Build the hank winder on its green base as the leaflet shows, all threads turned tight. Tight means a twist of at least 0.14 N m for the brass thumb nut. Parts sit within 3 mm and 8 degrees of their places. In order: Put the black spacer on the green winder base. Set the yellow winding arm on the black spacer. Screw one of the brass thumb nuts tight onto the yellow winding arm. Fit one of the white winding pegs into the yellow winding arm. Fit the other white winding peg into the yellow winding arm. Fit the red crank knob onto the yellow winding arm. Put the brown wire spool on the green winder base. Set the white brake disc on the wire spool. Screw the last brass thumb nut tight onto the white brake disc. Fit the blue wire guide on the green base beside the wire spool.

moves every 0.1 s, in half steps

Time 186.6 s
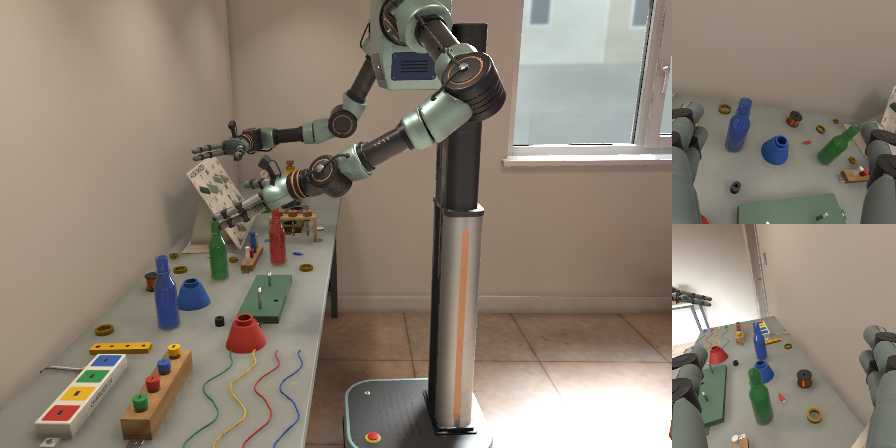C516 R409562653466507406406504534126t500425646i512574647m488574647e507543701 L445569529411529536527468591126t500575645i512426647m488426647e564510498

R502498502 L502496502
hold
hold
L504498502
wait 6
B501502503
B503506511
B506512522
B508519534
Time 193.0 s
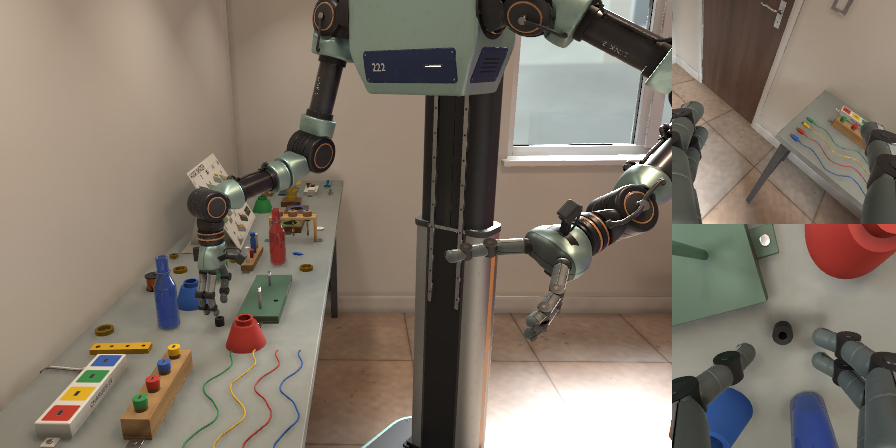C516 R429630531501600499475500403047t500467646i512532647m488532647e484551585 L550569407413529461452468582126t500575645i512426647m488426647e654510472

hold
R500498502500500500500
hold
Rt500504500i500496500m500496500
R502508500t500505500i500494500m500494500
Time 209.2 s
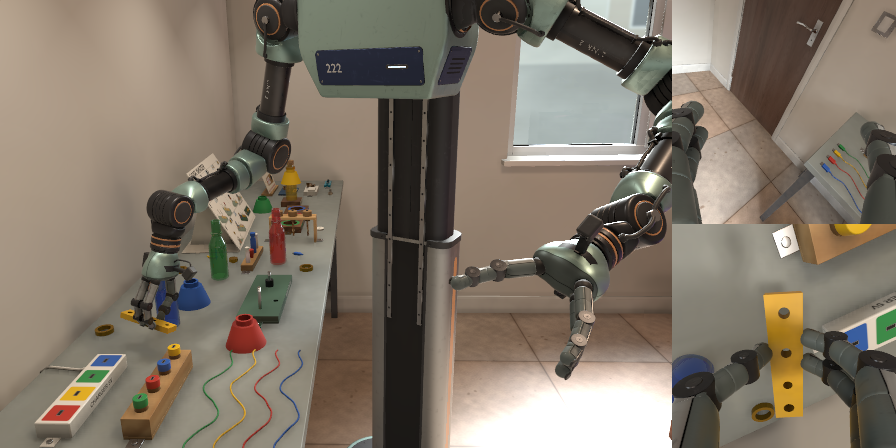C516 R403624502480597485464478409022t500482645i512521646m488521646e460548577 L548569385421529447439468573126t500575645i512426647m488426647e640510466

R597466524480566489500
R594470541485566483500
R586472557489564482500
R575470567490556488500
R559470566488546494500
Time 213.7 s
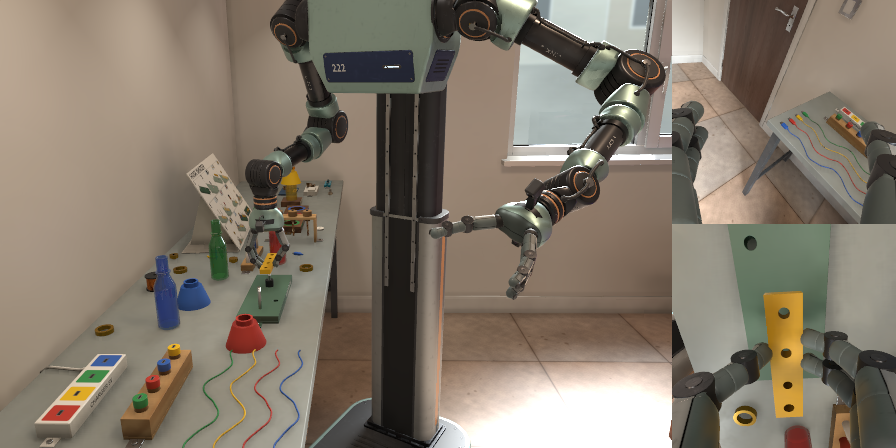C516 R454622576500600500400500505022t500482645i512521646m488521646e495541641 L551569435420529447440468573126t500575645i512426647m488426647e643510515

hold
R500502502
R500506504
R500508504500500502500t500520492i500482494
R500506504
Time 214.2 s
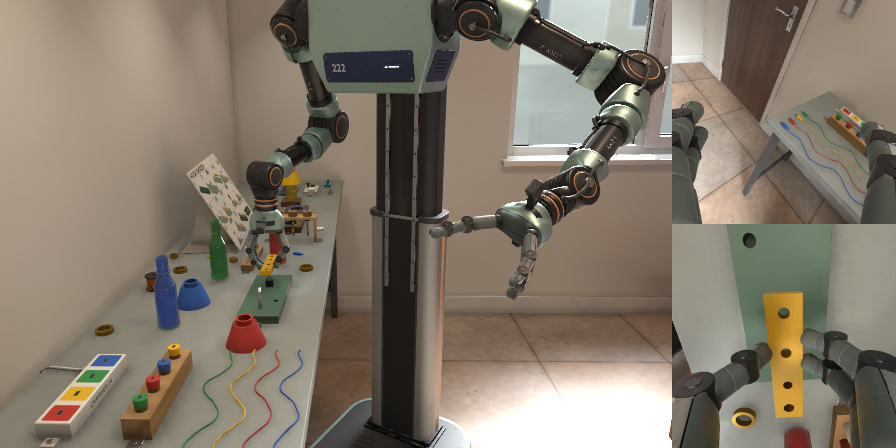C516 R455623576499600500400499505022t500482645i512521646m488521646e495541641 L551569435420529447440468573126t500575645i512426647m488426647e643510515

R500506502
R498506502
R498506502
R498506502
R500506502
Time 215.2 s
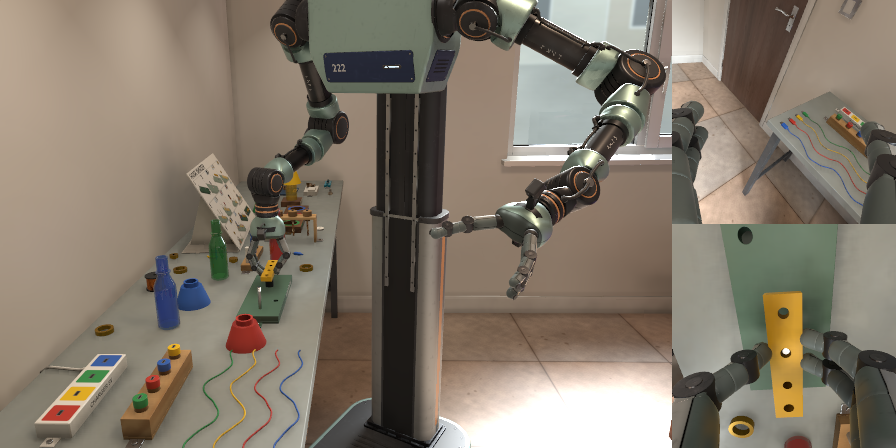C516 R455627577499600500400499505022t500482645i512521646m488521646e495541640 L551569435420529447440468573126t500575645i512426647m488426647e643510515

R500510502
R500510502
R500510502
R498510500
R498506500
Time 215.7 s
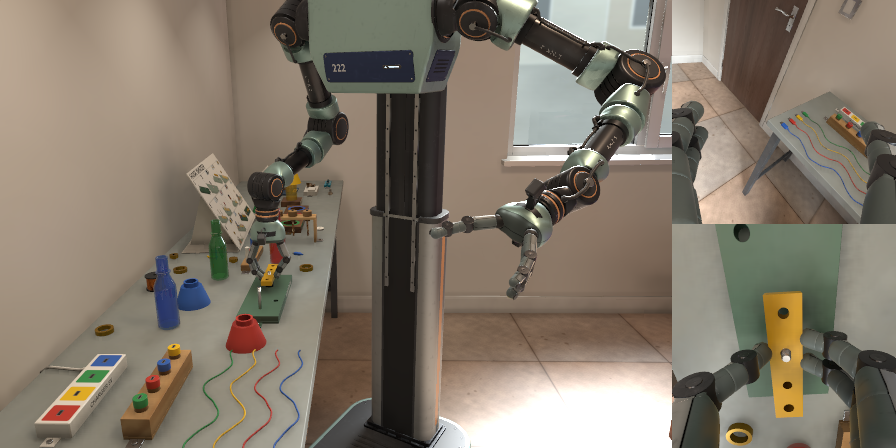C516 R454630576499600500400499505022t500482645i512521646m488521646e495542639 L551569435420529447440468573126t500575645i512426647m488426647e643510515

R500504502
hold
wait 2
Rt500511496i500491497m500492498
Rt500499500i500499500m500499500
Rt500498500i500501500m500501500
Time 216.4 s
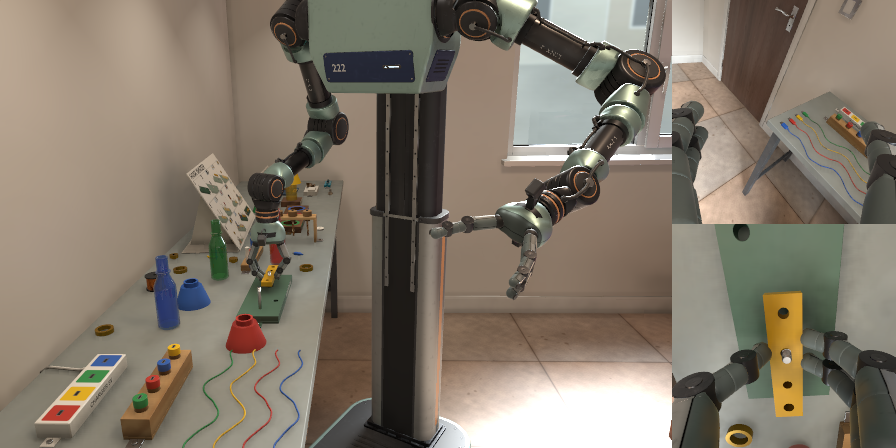C516 R455630577499600500400499505024t500481646i512521646m488522646e495542639 L551569435420529447440468573126t500575645i512426647m488426647e643510515

Rt500497500i500503500m500503500
Rt500497500i500504500m500504500
R500494502500502500500t500491500i500508500m500508500
R498476502t500486500i500512500m500513500
R496458508498500502500i500509500m500509500
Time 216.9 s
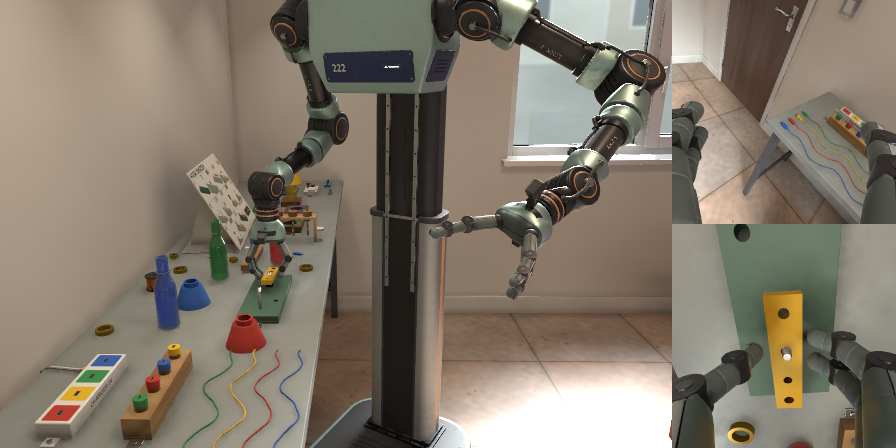C516 R455628577499600500400499506041t500471646i512529647m488530647e495542640 L551569435420529447440468573126t500575645i512426647m488426647e643510515

R487442534494500506500
R478436567492500512500
R468444595495496522500i500501500
R460462608501490530500
R452478612513484530500
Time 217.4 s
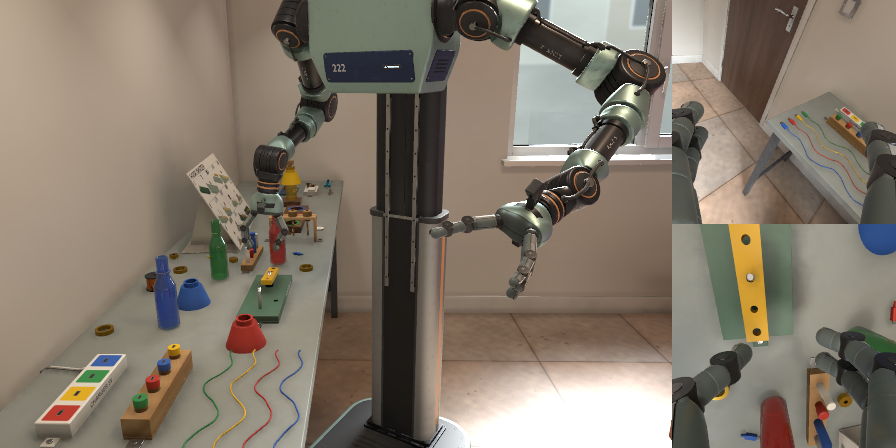C516 R448614596483598497401483503053t500464646i512535647m488535646e486524664 L551569435420529447440468573126t500575645i512426647m488426647e643510515

R446494606523482523500
R436508602524478511500
R426520599524476501500
R415530589520474497500
R407538584516474495500
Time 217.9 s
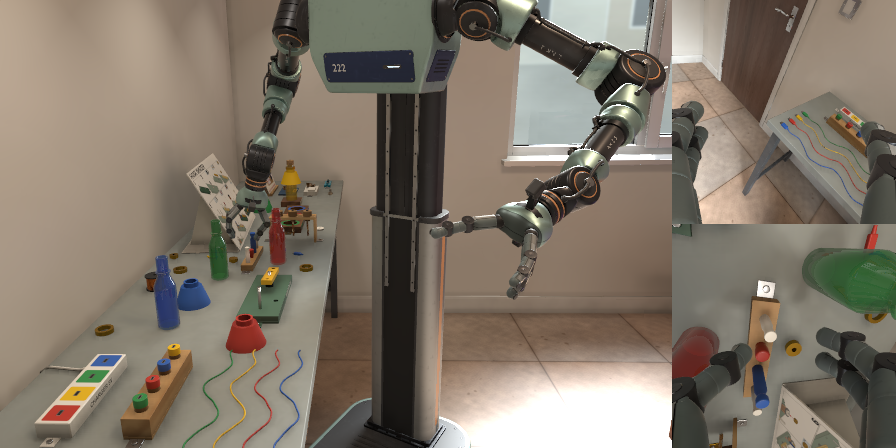C516 R430617623473596511405476478053t500464646i512535647m488535646e458507673 L551569435420529447440468573126t500575645i512426647m488426647e643510515

R403538572512474496500
R398536562510474496500
R392534554506474494500
R388530546504476490500
R395522536501482486500
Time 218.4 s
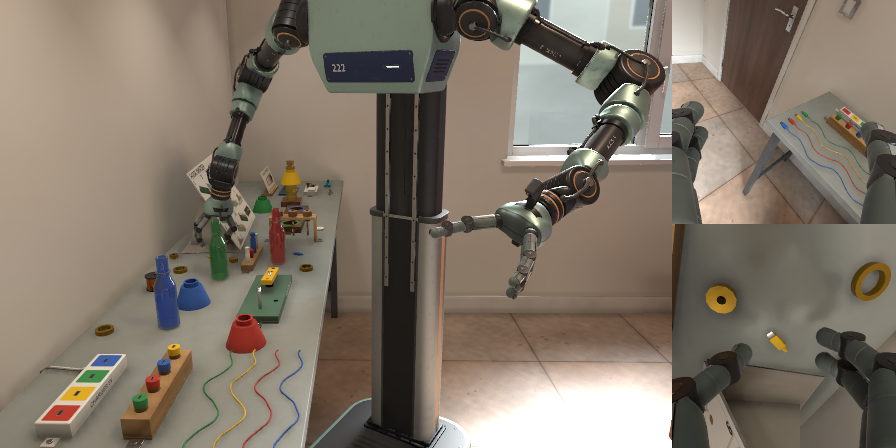C516 R401627639477597512412485454053t500464646i512535647m488535646e439504667 L551569435420529447440468573126t500575645i512426647m488426647e643510515

R413516527499488482500
R417514525497492482500
R419512521495496484500
R419510521495498484500
R429508517497498486500
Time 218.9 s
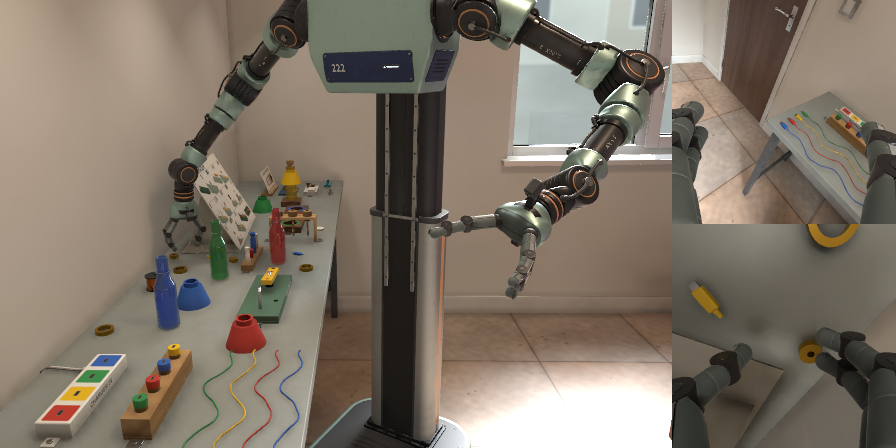C516 R380631645490599509414496449053t500464646i512535647m488535646e433513657 L551569435421529447440468573126t500575645i512426647m488426647e643510515

R444508512
R466506507500500498500
hold
R500500504
R502498504
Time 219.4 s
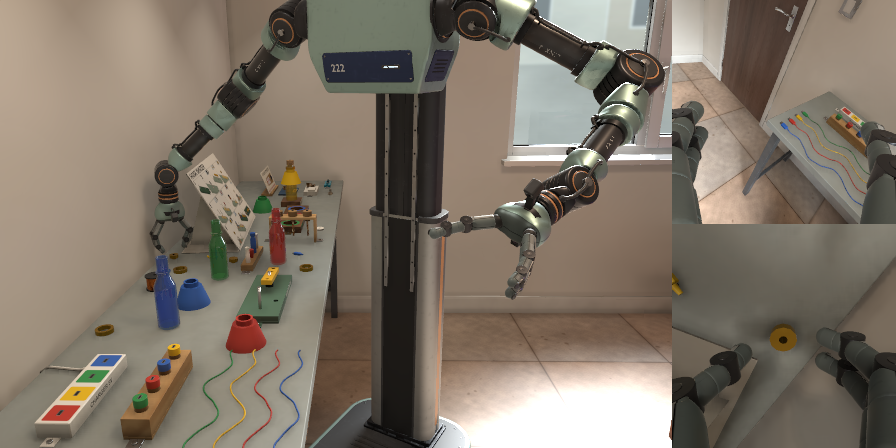C516 R370633647496600507414500449053t500464646i512535647m488535646e430520649 L551569435421529447439468573126t500575645i512426647m488426647e643510515

hold
R500502502t500505500i500495500m500495500
R500512504
R502522504t500505500i500495500m500495500
R502526502t500505500i500495500m500495500
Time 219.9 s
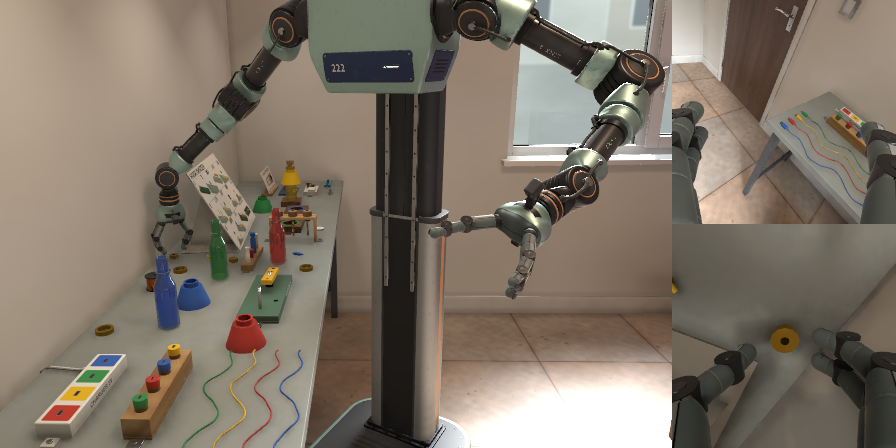C516 R370635648495600507414500449045t500468646i512531647m488531647e430522647 L551569435421529447439468573126t500575645i512426647m488426647e643510515

R500522502t500505500i500495500m500495500
R500516502t500506500i500495500m500495500
R500510502t500506500i500495500m500495500
Rt500506500i500495500m500495500
Rt500506500i500495500m500495500
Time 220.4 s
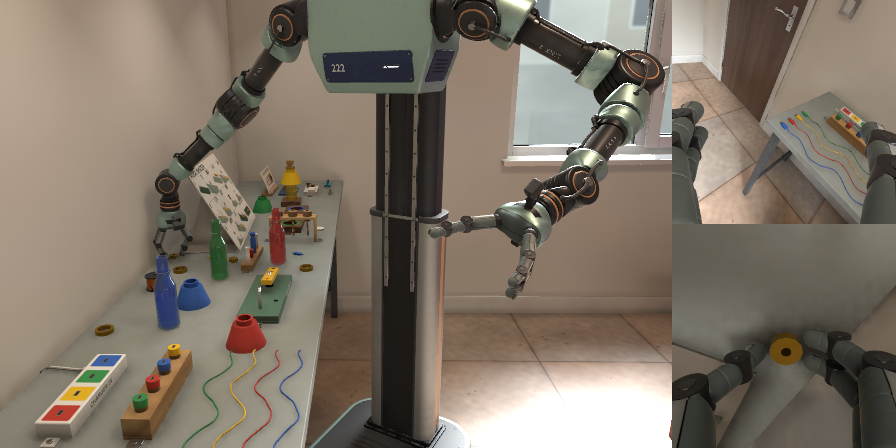C516 R370639648495600507414500449030t500477646i512524647m488523646e430526641 L551569435421529447439468573126t500575645i512426647m488426647e643510515

Rt500506500i500495500m500495500
Rt500506500i500495500m500495500
Rt500505500i500495500m500495500
Rt500500499i500499500m500495500
Rt500504498i500497499m500498499
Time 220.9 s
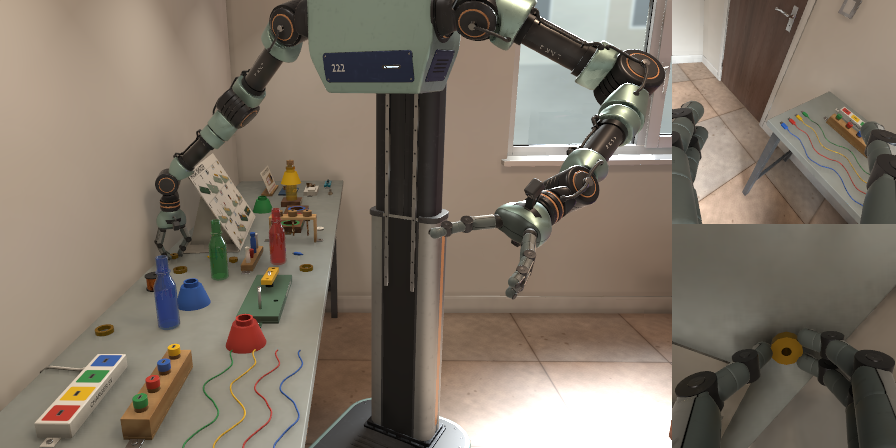C516 R370639648495600507414500449020t500482646i512519647m488518647e430526642 L551569435421529447440468573126t500575645i512426647m488426647e643510515

Rt500510496i500493497m500495498
Rt500516494i500489496m500492496
Rt500512496i500491497m500493497
R502498500
Rm500492498
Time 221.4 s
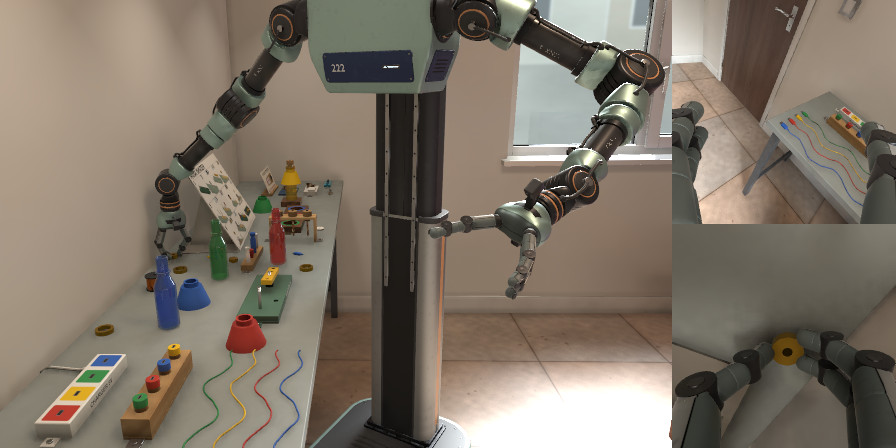C516 R370639648495600507414500449017t500483645i512519647m488518646e430526642 L551569435421529447439468573126t500575645i512426647m488426647e643510515

hold
hold
R500480500500496500500
R500458496500488500500
R505444484502476502500
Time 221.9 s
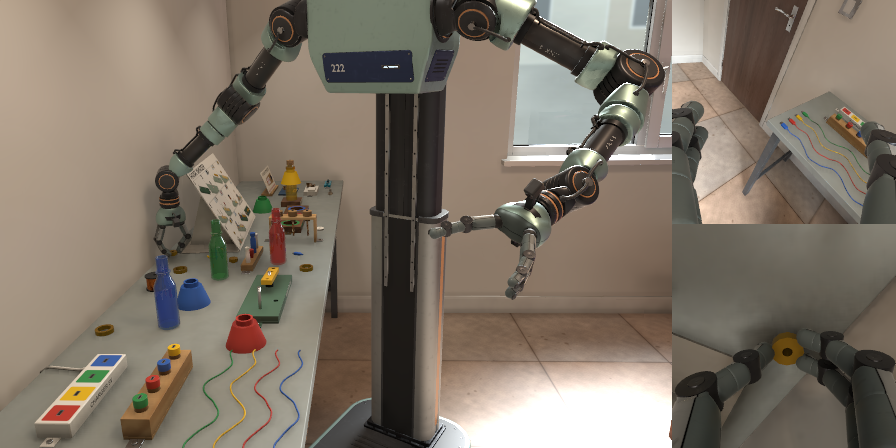C516 R370635648495600508416500446017t500483645i512519647m488518646e430523647 L551569435421529447440468573126t500575645i512426647m488426647e643510515

R511438470502466504500
R516436453504458508500
R524436435506448512500t500512496i500490497m500491497
R531442419507440514500t500513495i500489496m500490496
R537452413509436514500t500515494i500488496m500489496
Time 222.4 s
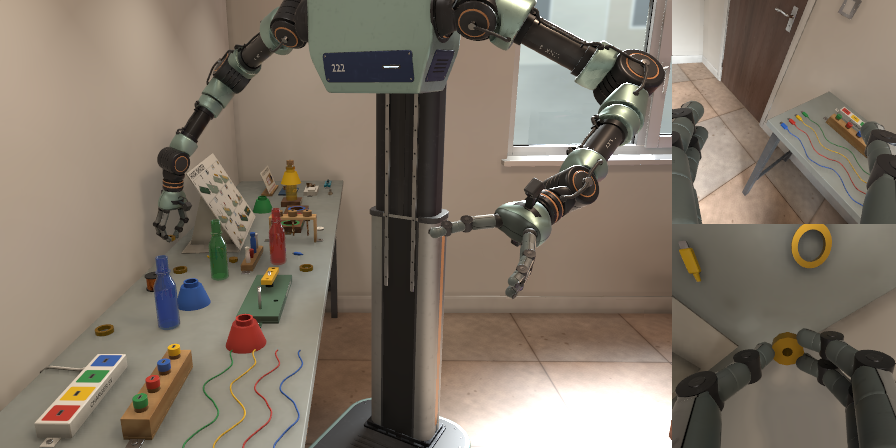C516 R374619634483598509446498416017t500484645i512519647m488517646e425500658 L551569435421529447440468573126t500575645i512426647m488426647e643510515

R539460410508434512500
R539468416508434508500
R543472418510432504500t500510496i500491497m500492497
R545476422512432500500
R551480424512432498500
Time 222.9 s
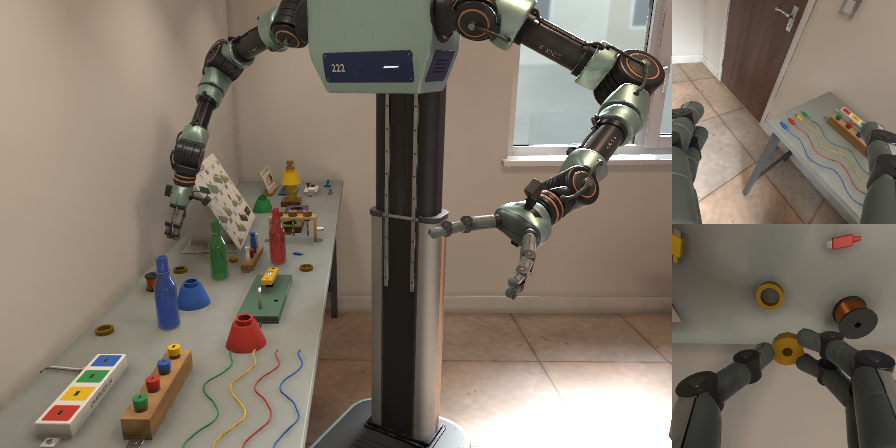C516 R385611611473596503506505400017t500484645i512519647m488517646e421495657 L551569435421529447439468573126t500575645i512426647m488426647e643510515

R557486430512430496500
R562492436512432496500t500512496i500490497
R570496437510430498500t500513495m500491497
R574502445510430500500t500514494i500488496m500490496
R576506453510432500500t500515494m500489496
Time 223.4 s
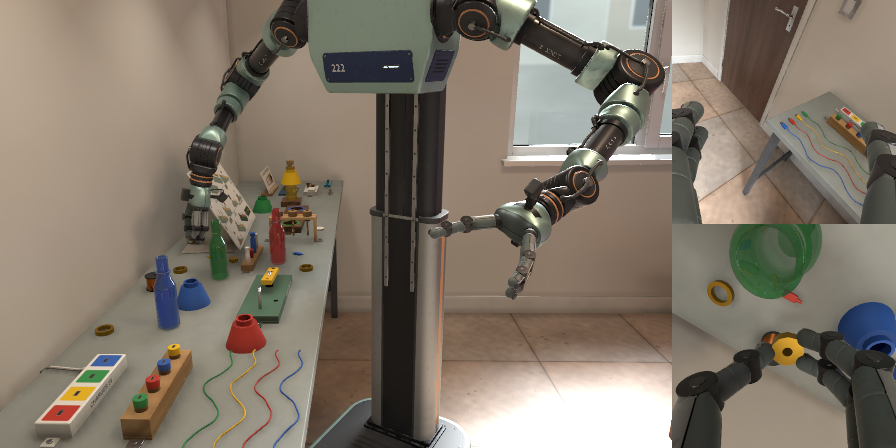C516 R402609594475597497564514425017t500484645i512519647m488517646e435511661 L551569435421529447439468573126t500575645i512426647m488426647e643510515

R582510455510430500500
R585512463510430498500
R585516467510432494500
R587518471508434490500
R591520475507434484500t500513495i500489496m500490497
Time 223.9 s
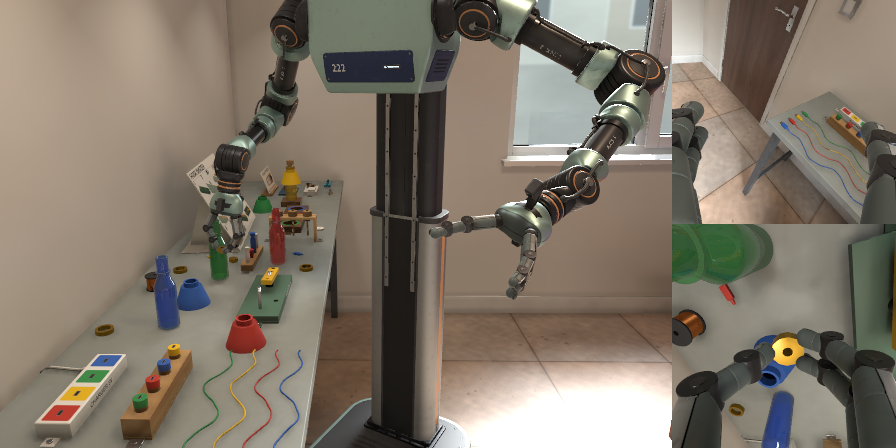C516 R425613583483598491597515479017t500484645i512518647m488517646e460529658 L551569435421529447439468573126t500575645i512426647m488426647e643510515

R591520477505436482500t500511496i500490497m500491497
R591520479503440482500t500513495i500489496m500490497
R593522481503442484500t500511496i500490497m500492497
R579522485504452490500
R558518490502468496500t500512495i500489496m500490496
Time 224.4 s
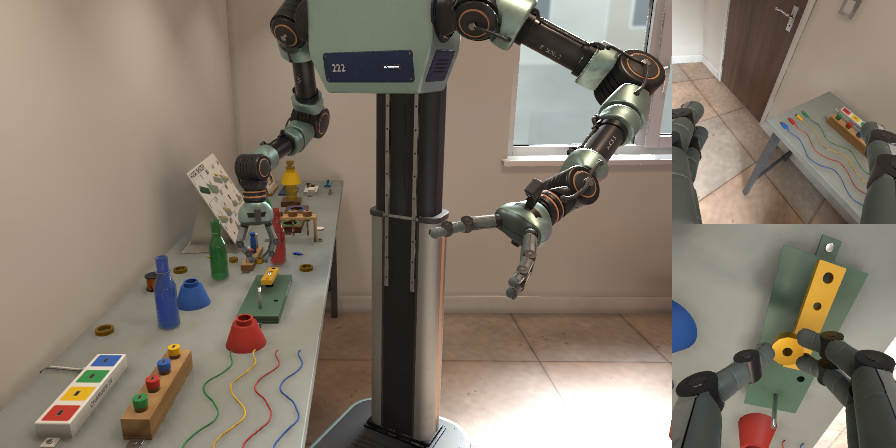C516 R449619577502600492595501532017t500484645i512519647m488517646e484538649 L551569435421529447439468573126t500575645i512426647m488426647e643510515

R534512497500482498500m500490497
hold
Rm500491497
R498500502
hold
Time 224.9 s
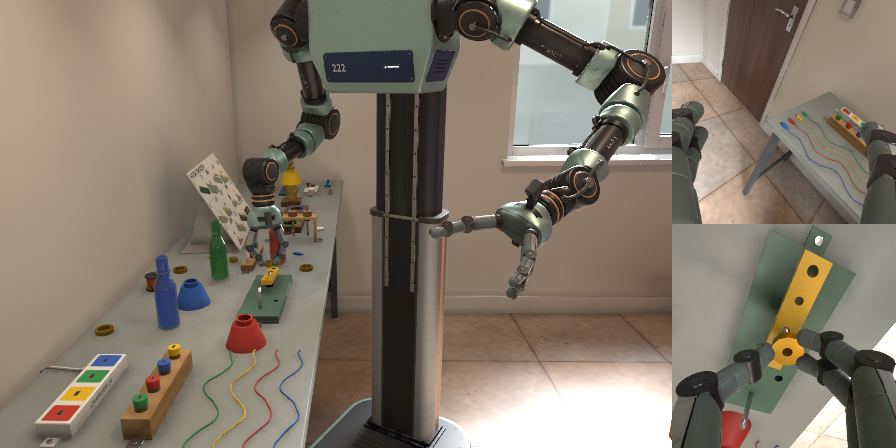C516 R454621577503600492592500539017t500484645i512518646m488517646e489538647 L551569435420529447440468573126t500575645i512426647m488426647e643510515

hold
R498500500
R498502500
R496506502502500500500
R496508502
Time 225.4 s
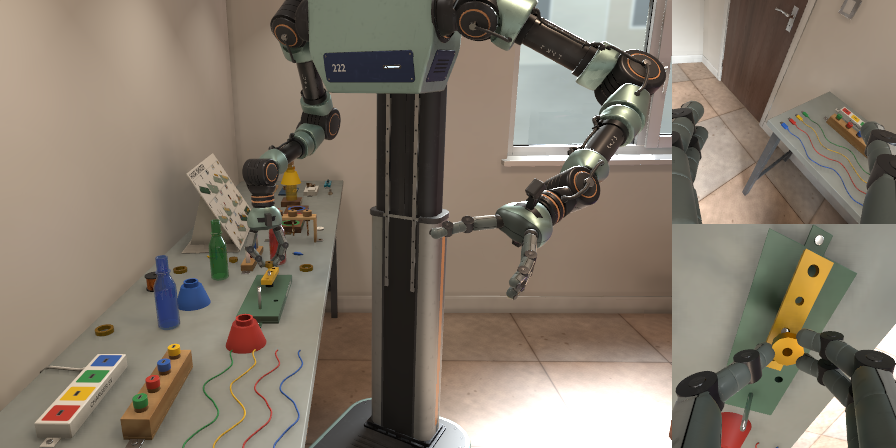C516 R454622577503600493592500539017t500484645i512518646m488517646e489539646 L551569435420529447440468573126t500575645i512426647m488426647e643510515

R496506500
R498506500
R500506500
R500506500
R498504502
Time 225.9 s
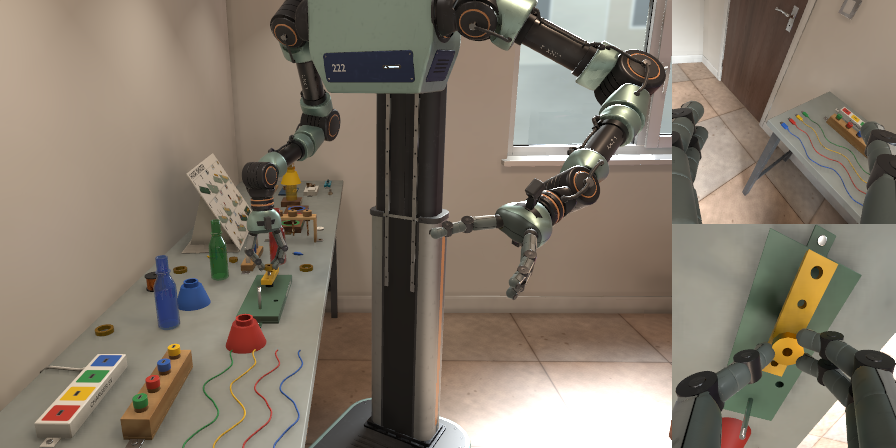C516 R453623576503600493592500539017t500484645i512518646m488517646e489540645 L551569435420529447440468573126t500575645i512426647m488426647e643510515

R498504502
R500506502502500500500
R500506500
R500504500
R498504502
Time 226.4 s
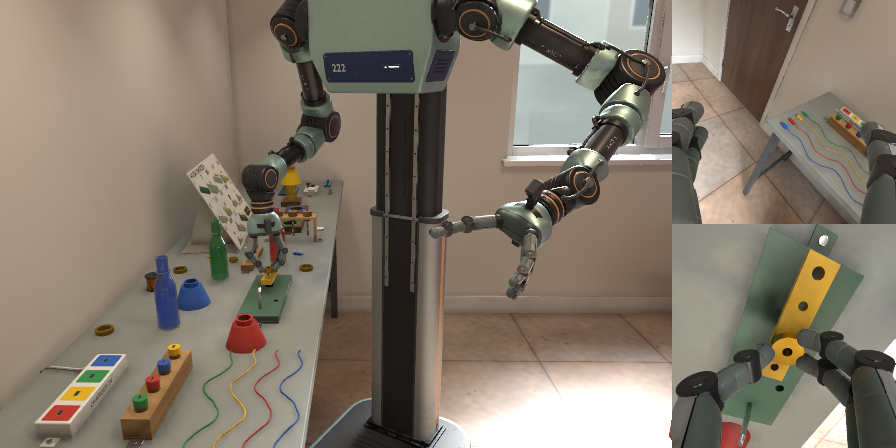C516 R453625576503600494592499539017t500484645i512518646m488517646e489540644 L551569435420529447440468573126t500575645i512426647m488426647e643510515

hold
hold
hold
R500500502500516500500t500513495m500490496
R500500502500538500500t500514494i500488496m500489496
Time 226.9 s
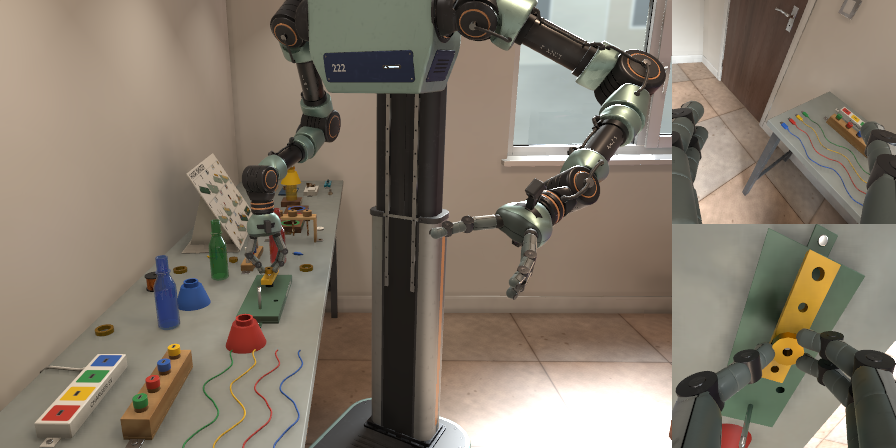C516 R453626576503600494594499535017t500484645i512518646m488517646e489540644 L551569435420529447440468573126t500575645i512426647m488426647e643510515

R500498502500570500500
R500498502500596500500
R502500502500612502500
R502500502500618502500
R502498502498618500500t500515494i500488496m500489496
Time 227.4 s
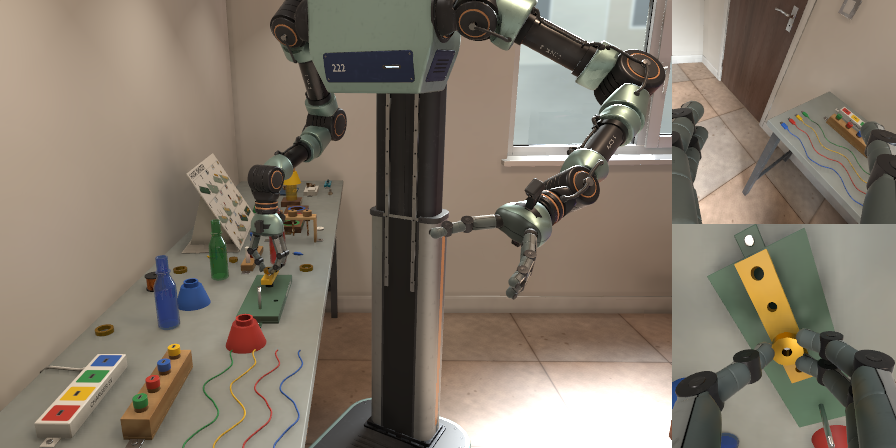C516 R454626577497600494588500452017t500483645i512518646m488517646e494539644 L551569435420529447440468573126t500575645i512426647m488426647e643510515

R502498500498620500500t500517493i500487495m500488495
R502500500500620500500
R502500498500618500500
R502498498500618500500m500488496
R502498496500618500500
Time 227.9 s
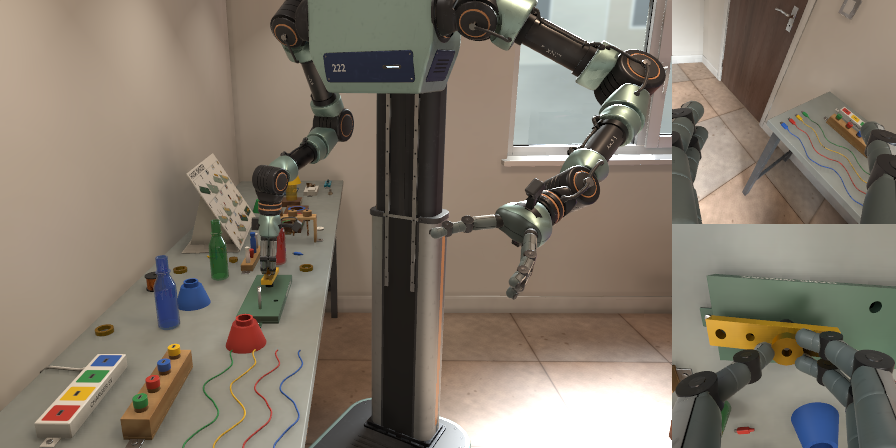C516 R454626577493600499507500400016t500483645i512518646m488517646e499540640 L551569435420529447440468573126t500575645i512426647m488426647e643510515

R500500496500616500500
R500500496498614500500
R500498496498612500500
R498498494500614500500
R498500494500614500500
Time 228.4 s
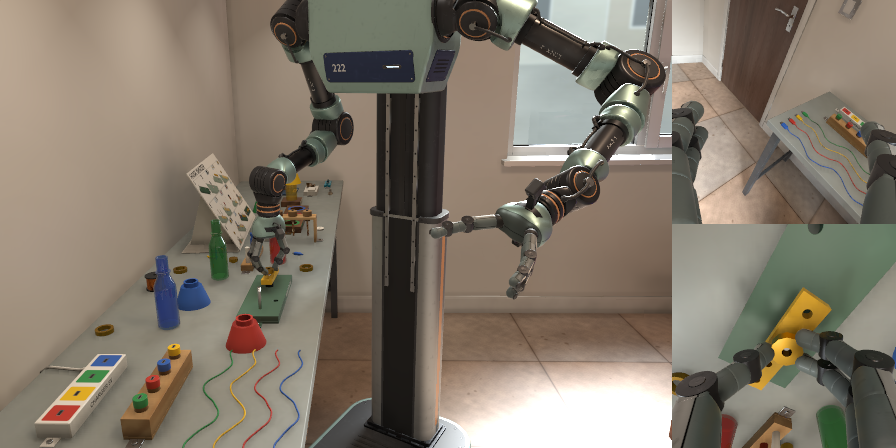C516 R455626577497600507410500456017t500483646i512518646m488517646e498543636 L551569435420529447440468573126t500575645i512426647m488426647e643510515

R498500496500612500500
R496498496498614500500
R496498496498612500500
R496500496500614500500
R494500498500614500500
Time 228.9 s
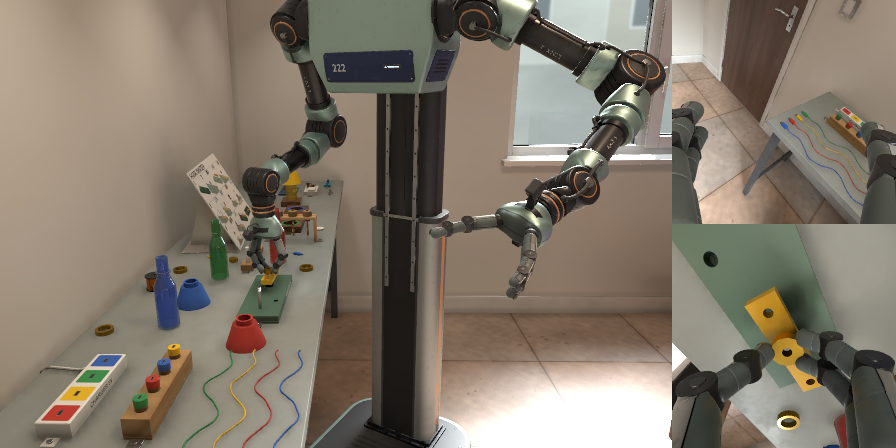C516 R455626576503600506411500546016t500484645i512518646m488517646e493544637 L551569435420529447440468573126t500575645i512426647m488426647e643510515

R494498498500616500500
R494498500500612500500
R494500500500612500500
R494500500500612500500
R496498502500600502500
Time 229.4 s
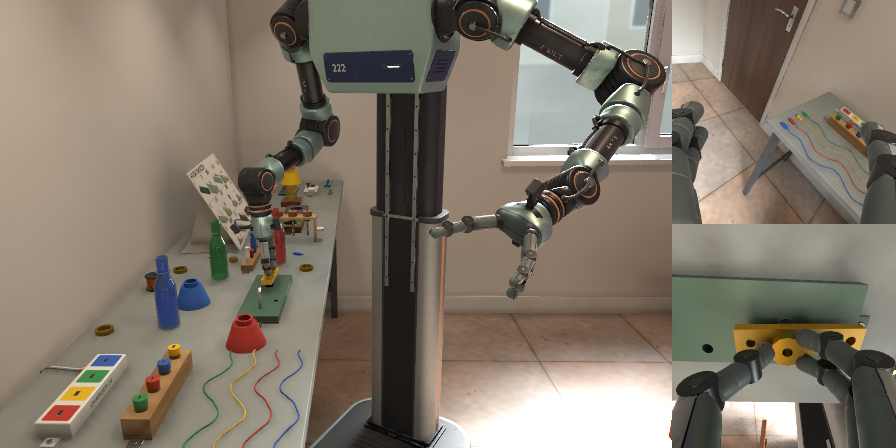C516 R454626576507600500506499600016t500484645i512518646m488517646e488543640 L551569435420529447440468573126t500575645i512426647m488426647e643510515

R496498502500558502500
R496500500500518500500
hold
hold
R498498500500498502500t500511496i500491498m500491497
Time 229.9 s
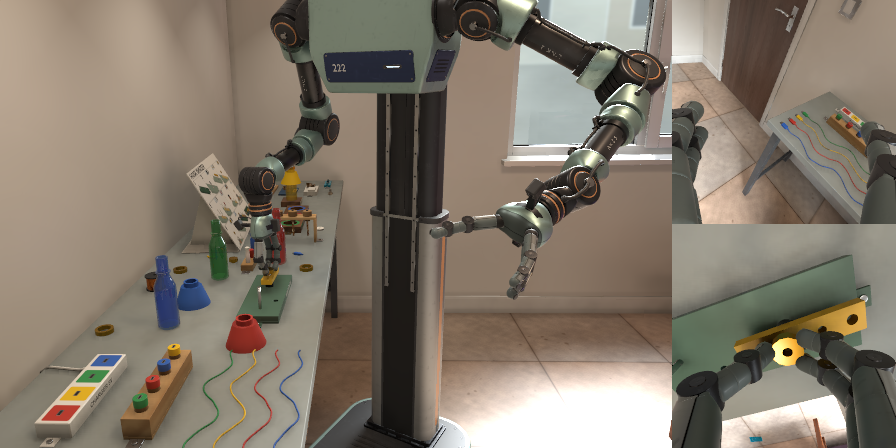C516 R454626576507600499532499595016t500484645i512518646m488517646e488542641 L551569435420529447440468573126t500575645i512426647m488426647e643510515

R498498500502496504500t500503499i500498499m500498499
R498498500504494506500t500499500i500501500m500501500
R500498502506486506500t500498500i500502500m500502500
R500498502504448506500t500496500i500503500m500503500
R500498502502408504500t500493500i500505500m500505500
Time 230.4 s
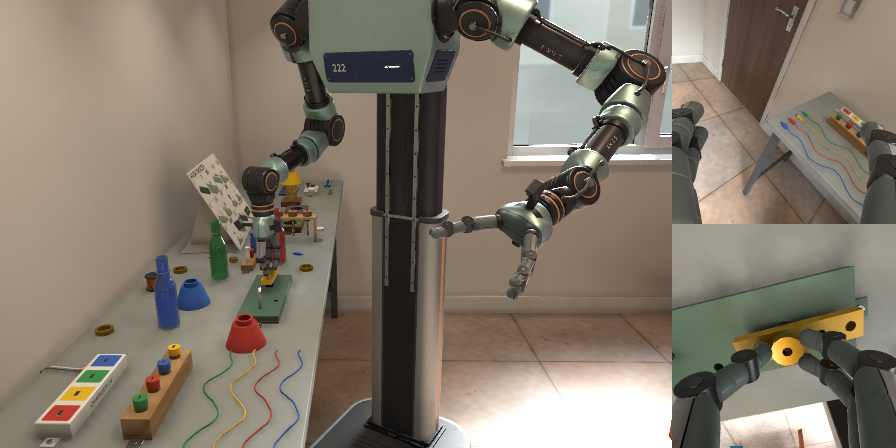C516 R454626576502600503514497599022t500481646i512521647m488520647e493543639 L551569435420529447440468573126t500575645i512426647m488426647e643510515

R500498502502388502500i500504500m500505500
R502500502500384502500i500501500
R502500504500384500500m500501500
R502500504500386500500
R500500502500384500500m500499500
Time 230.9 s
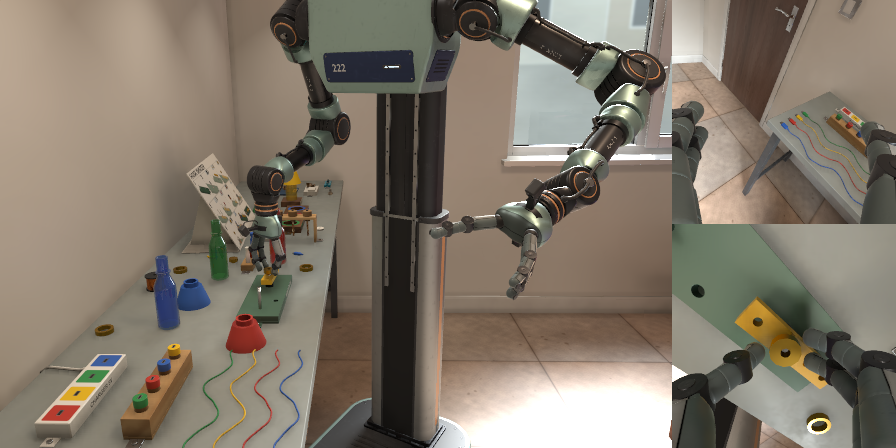C516 R454625576498600503428496570032t500475646i512524647m488525647e496542638 L551569435420529447440468573126t500575645i512426647m488426647e643510515

R500500504500386500500
R500500504500386500500
R498500502500386500500
R498498502500388500500
R498498504500386498500
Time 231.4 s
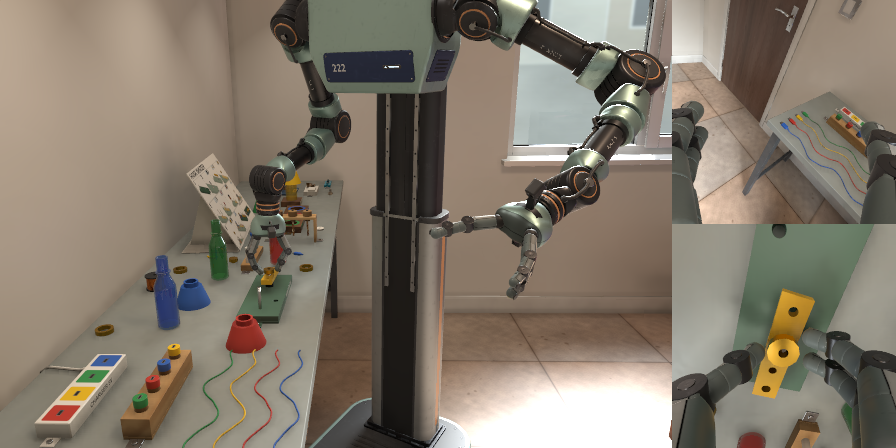C516 R454625576496600499408496461031t500475646i512523647m488524647e497541640 L551569435420529447440468573126t500575645i512426647m488426647e643510515

R498500504500384498500
R498500502500384500500
R498500502500386500500
R498500502500386500500
R498500502500388500500
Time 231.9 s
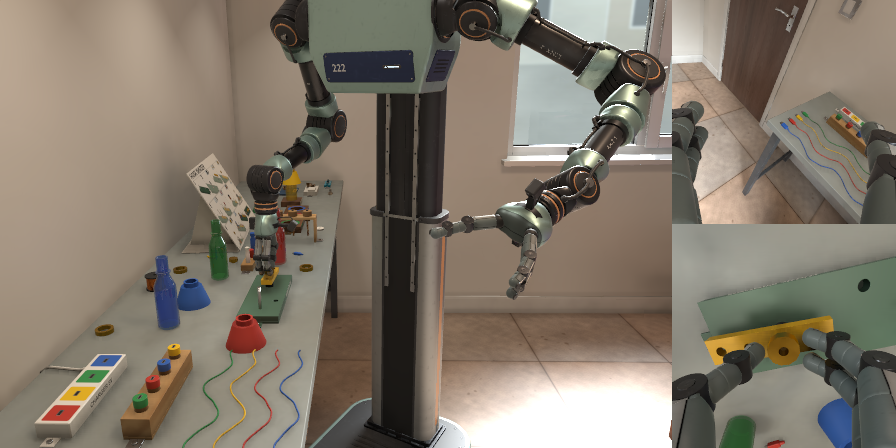C516 R454626577499600496489496401031t500475646i512523647m488524647e493540643 L551569435420529447440468573126t500575645i512426647m488426647e643510515

R498500500500384500500
R496498500500384500500
R496498500500386500500
R498500500500384500500
R498500500500382500500
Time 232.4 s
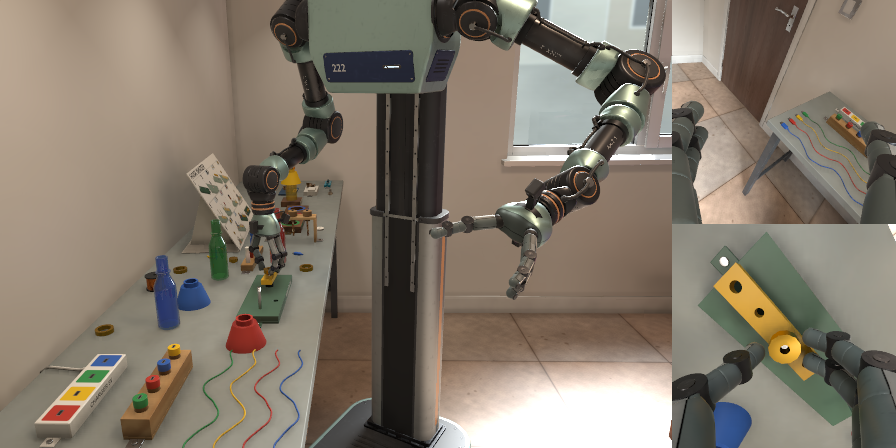C516 R454625577502600497576497435031t500475646i512523647m488524647e491541642 L551569435420529447440468573126t500575645i512426647m488426647e643510515

R498500500500386500500
R500500500500384500500
R500500500500386500500
R500498500500384500500
R500498500500386500500
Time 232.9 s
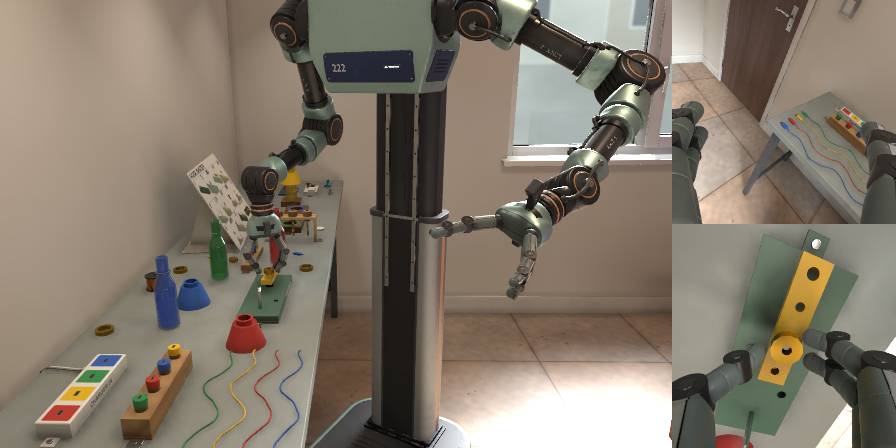C516 R454626576503600501589497545031t500475646i512523647m488524647e491542640 L551569435420529447440468573126t500575645i512426647m488426647e643510515

R500500500500420500500
R500500500500466500500
R498500502500492500500
R498498502
Rt500503500i500498500m500499500
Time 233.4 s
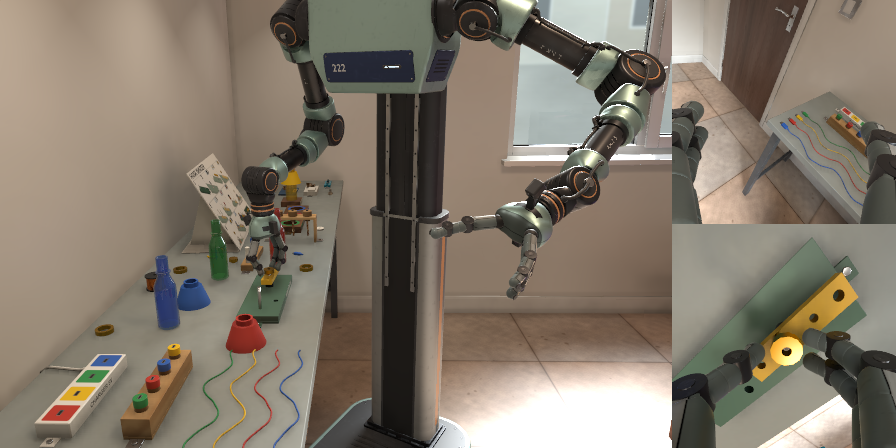C516 R454626576503600502568496574031t500475646i512523647m488524647e492543639 L551569435420529447440468573126t500575645i512426647m488426647e643510515

Rt500506500i500495500m500495500
R500500502500502500500i500495500
R500502502500504500500t500506500i500495500m500495500
Rt500506500i500495500m500495500
R498502502500504500500t500502499i500499500m500499500
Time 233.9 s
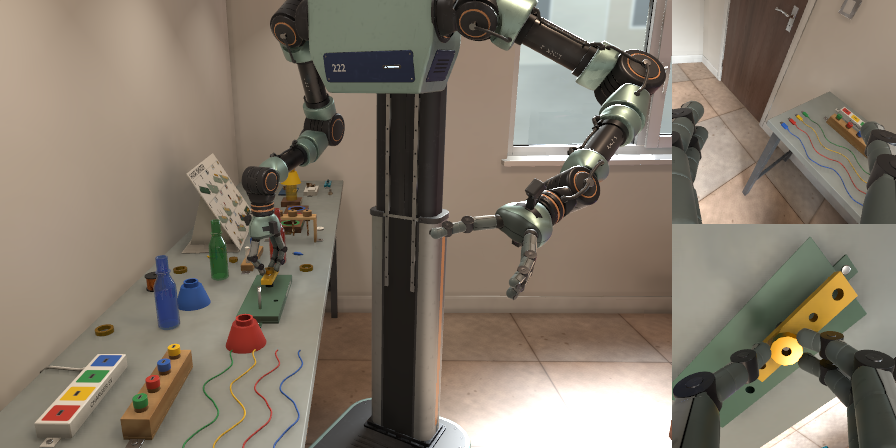C516 R454626576503600502569497572021t500481646i512519647m488519647e492543639 L551569435420529447440468573126t500575645i512426647m488426647e643510515

R498502502500508500500t500508497i500494498m500495498
R498502502500516500500t500514494i500489496m500490496
R498500502500526500500t500518492i500487495m500486495
R500500502500554500500
R500500502500586500500i500487495
